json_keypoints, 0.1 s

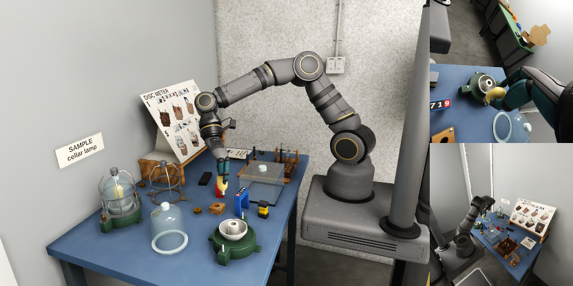R 388 223 166, 0 0 -100, -60 80 0, 15, tips 13 20 104, 13 58 105, 5 38 53. Base. Camera 89 897 532, 40 -85 -33, -91 -40 -6
{"arm": {"points": [387.3, 222.9, 285.9, 398.1, 209.3, 165.9, 377.2, 237.1, 165.9], "thumb": [12.6, 20.4, 104.4], "index": [13.2, 57.6, 105.1], "middle": [5.3, 37.9, 52.5]}, "base": [0.0, 0.0, 0.000]}

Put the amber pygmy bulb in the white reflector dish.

{"arm": {"points": [367.3, 249.4, 286.4, 375.2, 244.5, 166.3, 357.7, 254.3, 166.5], "thumb": [13.9, 31.4, 101.6], "index": [13.8, 47.4, 103.0], "middle": [5.3, 37.9, 52.4]}, "base": [0.0, -0.1, 0.000]}
